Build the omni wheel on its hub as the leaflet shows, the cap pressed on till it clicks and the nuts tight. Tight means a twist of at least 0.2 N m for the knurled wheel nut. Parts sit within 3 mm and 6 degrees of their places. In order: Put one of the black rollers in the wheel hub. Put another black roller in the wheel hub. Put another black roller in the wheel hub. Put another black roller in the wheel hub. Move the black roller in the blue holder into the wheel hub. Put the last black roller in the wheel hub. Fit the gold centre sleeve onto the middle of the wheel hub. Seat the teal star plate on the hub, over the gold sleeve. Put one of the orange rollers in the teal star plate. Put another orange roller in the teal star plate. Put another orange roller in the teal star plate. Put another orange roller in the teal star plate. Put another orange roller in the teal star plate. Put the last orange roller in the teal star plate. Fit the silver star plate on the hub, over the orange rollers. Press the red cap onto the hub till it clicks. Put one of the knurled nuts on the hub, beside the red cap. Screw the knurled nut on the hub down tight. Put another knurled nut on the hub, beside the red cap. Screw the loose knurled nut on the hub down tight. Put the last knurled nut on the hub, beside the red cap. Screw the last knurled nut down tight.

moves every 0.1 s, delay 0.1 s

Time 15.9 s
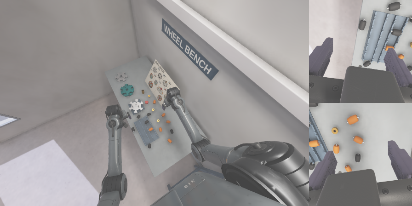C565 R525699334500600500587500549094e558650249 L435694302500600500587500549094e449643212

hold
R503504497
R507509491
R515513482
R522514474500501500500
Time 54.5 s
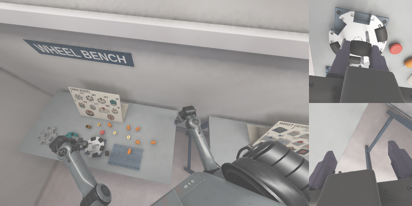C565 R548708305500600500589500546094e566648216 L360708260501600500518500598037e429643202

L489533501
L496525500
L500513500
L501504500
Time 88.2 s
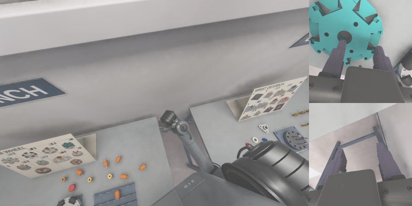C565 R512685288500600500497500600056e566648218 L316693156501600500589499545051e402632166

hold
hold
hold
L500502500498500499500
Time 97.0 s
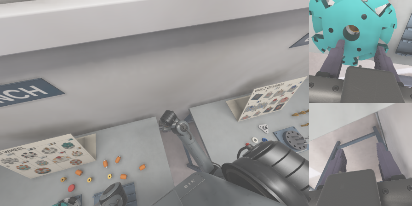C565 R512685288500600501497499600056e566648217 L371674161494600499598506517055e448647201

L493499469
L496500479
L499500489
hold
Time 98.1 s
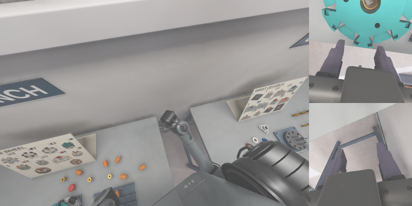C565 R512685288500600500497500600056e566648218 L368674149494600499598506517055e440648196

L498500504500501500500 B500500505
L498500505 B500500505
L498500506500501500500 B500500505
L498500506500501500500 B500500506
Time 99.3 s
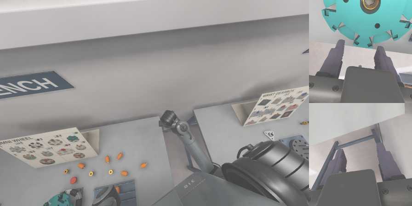C565 R512685288500600501497499600056e566648218 L365674159494600499599506510055e441647198

L497500513500503500500 B500499513
L496500514500503500500 B500499514
L496500516500503500500 B500500515
L496500516500503500500 B500500515
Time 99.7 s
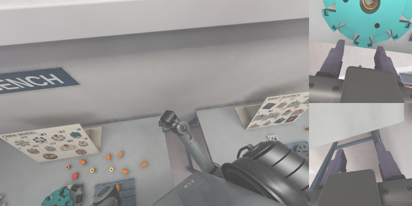C565 R512685288500600501497499600056e566648218 L364674165494600499600506506055e442647199

L496500516500503500500 B501500516
L497500518501503500500 B501500517
L497500519501503500500 B500500517
L496500518500504500500 B500500517
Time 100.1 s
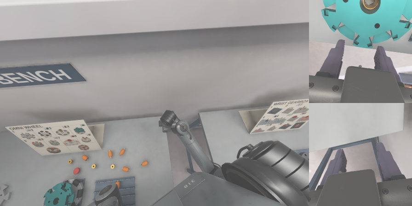C565 R512685288500600501497499600056e566648218 L362674172494600500600506501055e443647200

L497500518500504500500 B500500518
L497500520500504500500 B500500519
L497500521500504500500 B500500520
L497500521500504500500 B500500520
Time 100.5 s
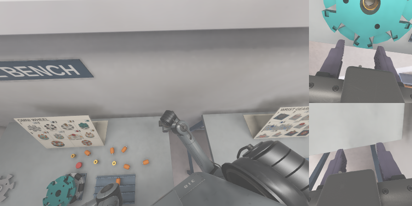C565 R512685288500600501497499600056e566648218 L361674181494600500600506495055e444647201

L497500522500504500500 B500499521
L498500522500504500500e500498506 B500499521
L499500523500504500500 B500500521
L499500524501504500500 B500500522
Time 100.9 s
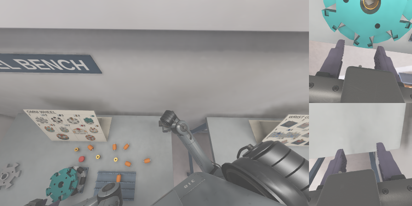C565 R512685288500600501497499600056e566648218 L360674190494600500599506489055e444647202

L499500523501505500500 B500500522
L500500524500505500500 B500500522
L500500525500505500500 B500500523
L500500524500504500500 B501500524
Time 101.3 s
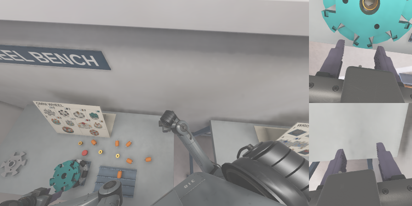C565 R512685288500600500497500600056e566648218 L360674201494600501598506482055e444646204

L500500525500504500500 B501500524
L501500526500505500500 B500500524
L502500525500505500500 B500499524
L503500524501505500500 B500499524
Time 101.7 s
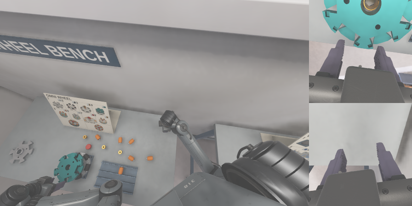C565 R512685288500600501497499600056e566648218 L360674212494600501597506475055e444646204

L503500526501505500500 B500500524
L503500527500505500500 B500500525
L503500526500505500500 B500500525
L504500526500505500500 B500500525
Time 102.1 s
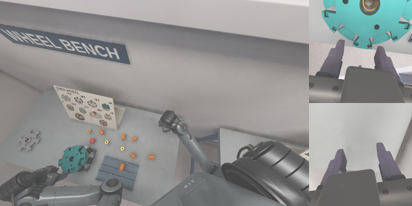C565 R512685288500600501497499600056e566648218 L361674224494600502595506468055e444646206

L505500526500505500500 B500500525
L505500526500505500500 B500500525
L506499526501505500500 B500500525
L506499526501505500500 B500499525
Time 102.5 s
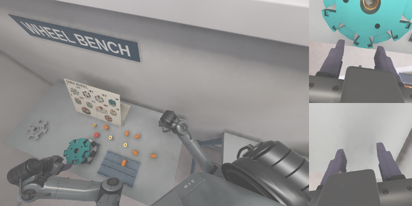C565 R512685288500600501497499600056e566648218 L364674235494600502592506461055e444645207

L507500526500505500500 B501499525
L508501525500505500500e499497507 B501500525
L508500525500505500500 B500500525
L508499525500505500500 B500500524
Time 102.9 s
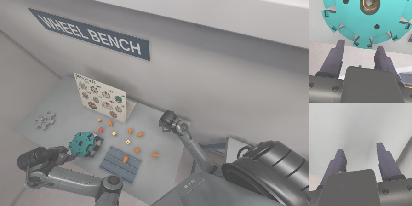C565 R512685288500600501497499600056e566648218 L367674246494600503588506454055e443644209

L509500524500505500500 B500500524
L509500525500505500500 B500500525
L509500524500505500500 B500500525
L510500523501505500500 B500499524
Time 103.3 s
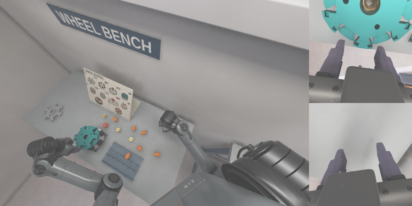C565 R512685288500600501497499600056e566648218 L371674257494600503585506447055e442643212

L510500523501505500500 B500499523
L511500523500505499500 B500500523
L510500522500504500500 B500500523
L510500522500504500500 B500500523
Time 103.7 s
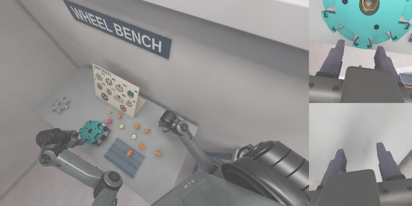C565 R512685288500600501497499600056e566648218 L375674267495600503580506441055e442642214

L512501521500505500500 B501500523
L512500521500505500500 B501500523
L511499520500504500500 B500500522
L511500519500504500500 B500500521
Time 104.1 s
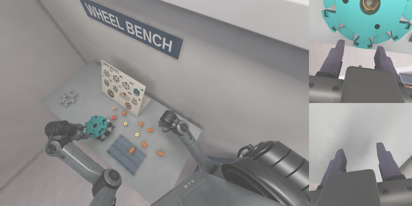C565 R512685288500600501497499600056e566648218 L380674277495600504576506435055e441641216

L512501518500504500500 B500499521
L512500519501504500500 B500499521
L512499518501504499500 B500500520
L512500517500504499500 B500500519
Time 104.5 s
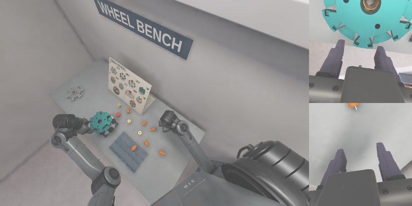C565 R512685288500600501497499600056e566648218 L386674285495600504572506431055e440639218

L511500516500504500500 B500500519
L512500516500504500500 B500500518
L511500515500504500500 B500500518
L511500515500504500500 B500500517
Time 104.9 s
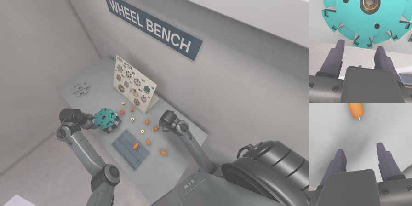C565 R512685288500600501497499600056e566648218 L391674292496600504568506427055e440638221

L511500513500503500500 B500500517
L511500513500503500500 B500500516
L510500513500503500500 B500500515
L509499512500503500500 B500500515
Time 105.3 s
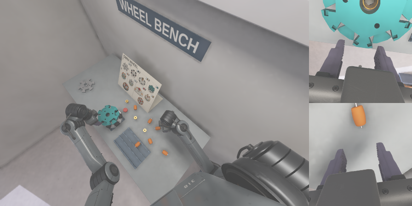C565 R512685288500600501497499600056e566648218 L395674298496600504564506424055e439636223

L510500511500503500500 B500500514
L510501510500503500500 B500499513
L509500510 B501499512
L508499509501502500500 B501500512
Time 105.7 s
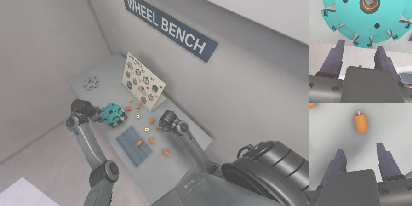C565 R512685288500600500497500600056e566648218 L400674303496600504560506420055e439635225

L508499509501502500500 B500500511
L507500507500502500500 B500500511
L508501507500502500500 B500500510
L507500507500502500500 B500500509
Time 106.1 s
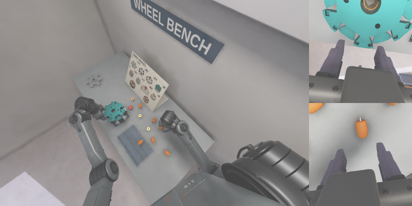C565 R512685288500600500497500600056e566648218 L404674307496600505558506419055e439634227

L505500506500502500500 B500500508
L505500505 B500500507
L505500505500501500500 B500500506
L504500504 B500500506
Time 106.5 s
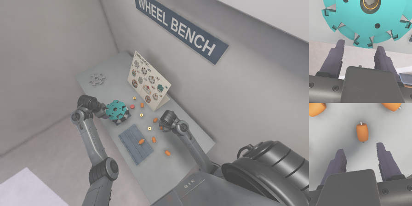C565 R512685288500600500497499600056e566648218 L406674310496600505556506417055e439633228

L503500503500501500500 B500500505
L503500503 B500500504
L503500503500501500500 B500500503
B500500502
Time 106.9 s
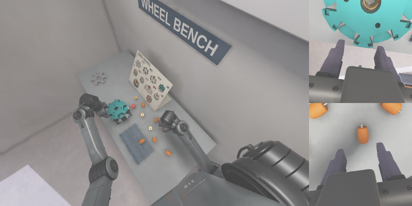C565 R512685288500600500497499600056e566648218 L408674311496600505555506416055e439632229

L501500501 B500500502
hold
L501500500
hold
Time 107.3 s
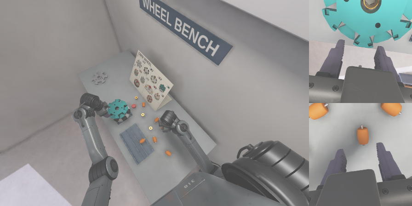C565 R512685288500600501497499600056e566648218 L409674312496600505554506416055e439632229

hold
hold
R497491502500499500500
R491483505500498500500 L500500500499500499500
R476485514499495500500 L500499500498500499500
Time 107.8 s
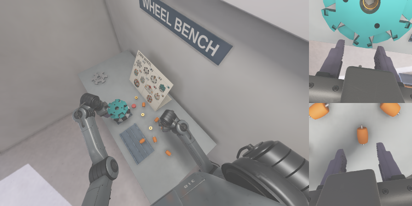C565 R511682288500600501496499600056e565648218 L409674312496600505554506416055e439632229

R463492522499492500500 L500499500498500499500
R456494527500490500500 L500499500499500499500
R456496527500489500500 L500499500499500499500
R456496526500489500500 L501500500498500499500
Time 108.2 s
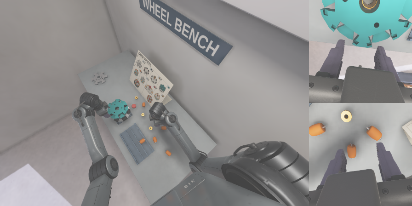C565 R495679298500600500484500599056e553650231 L409674312498600503554503416055e439631230

R455496526501490500500 L500500500498500499500
R456496527501490500500 L500500499499499499500
R456496526500489501500e472488537
R455496526500490501500e475485538 L500501499500499499500
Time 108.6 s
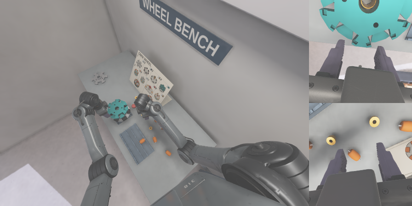C565 R476677310501600500468500595056e538647247 L409674311500600500555501416055e439630232

R456496527500490500500e473481537 L500502500
R456496527501490501500 L500502500500499500500
R456496527501490501500 L500501499499498500500
R457497526500490501500 L500501499
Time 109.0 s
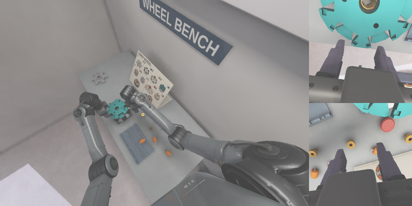C565 R456675322500600500454500589056e526639264 L409675311500600500556500417055e439630231

R459497525500490501500 L500501500500499500500
R468500519501492501500 L500502499500498500500
R479503512501495501500
R490504505
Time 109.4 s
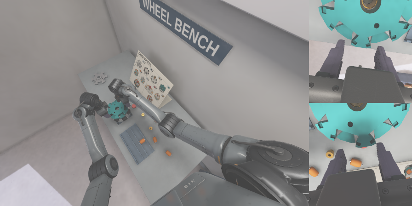C565 R441675332500600500442500582056e513624276 L409675311500600500558500419055e439630231

hold
R500501501500500500500
hold
hold
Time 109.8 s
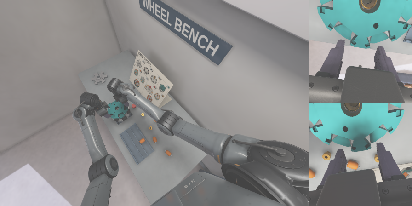C565 R439675333500600500441500581056e511621279 L409675311500600500558500419055e439630231

hold
R500507499 L501507500
R500513499 L501514500
R500515499 L500516500
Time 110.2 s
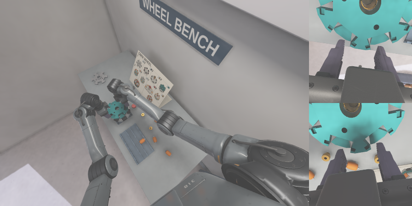C565 R439677333500600500442500581056e511621279 L409677311500600500558500419055e439631231

R500513500 L499513500501499500500
R500507501 L499508500
hold
hold
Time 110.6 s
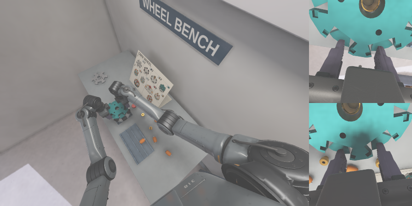C565 R439682332500600500442500581056e512621279 L409682311500600500559500419055e437631229

R500500500500500501470 L500499500500500500470
L500500500
hold
hold
